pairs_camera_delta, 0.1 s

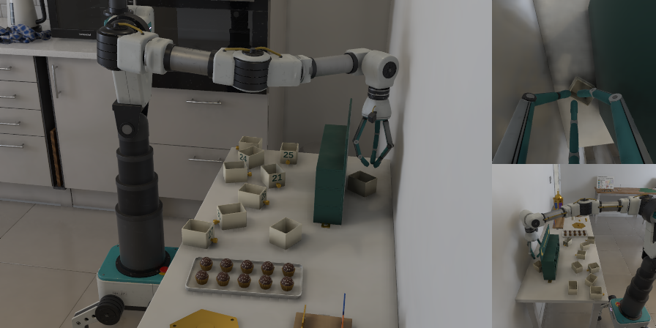R 372 -5 1839, 0 91 42, -64 -33 70, 15, tips 0 -14 199, 12 7 199, -12 7 199. Base. Camera 879, 0 -91 -42

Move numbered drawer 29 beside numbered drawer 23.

position x=+0 y=+14 z=+6 rotation rx=+0.1 ry=+0.0 rz=+0.1 grip=-1 thumb thumb_x=+0 thumb_y=+0 thumb_z=+0 index index_x=+0 index_y=+0 index_z=+0 middle middle_x=+0 middle_y=+0 middle_z=+0 | base forward=+0 left=+0 turn_left=+0.0
